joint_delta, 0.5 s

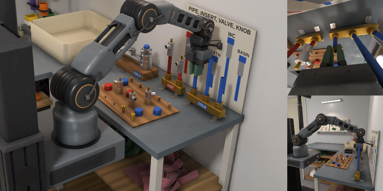R joints -5 48 67 1 66 4, 634 52 904, 0 1 -100, 1 -100 -1, 13. Torso joints 450. Base. Camera -546 -1057 1667, 56 67 -48, 79 -62 5

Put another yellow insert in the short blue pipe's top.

R499501508497487502512 B500500500
